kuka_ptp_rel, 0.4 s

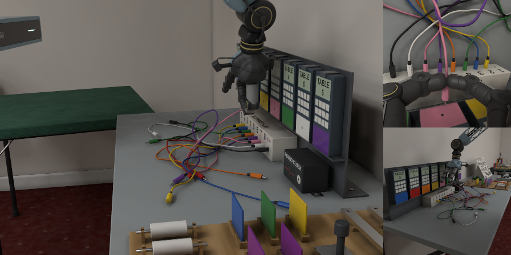R joints 30 67 43 86 -31 47 -84, 797 42 120, -7 30 -95, -19 93 31, 0, tips 0 -12 158, 30 114 166, 0 8 160, -30 108 170. Torso joints 628. Base. Camera 704 -1193 411, -5 96 -27, 100 4 -3

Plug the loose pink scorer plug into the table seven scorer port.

PTP_REL {A1 -0.51, A2 0.84, A3 -0.12, A4 -1.79, A5 0.58, A6 0.29, A7 0.60}
SET_thumb({thumb_x 0.0, thumb_y 1.3, thumb_z -0.9})
SET_index({index_x 0.0, index_y -5.2, index_z 2.2})
SET_middle({middle_x 0.0, middle_y -2.8, middle_z -1.9})
SET_ring({ring_x 0.0, ring_y -1.7, ring_z 0.8})
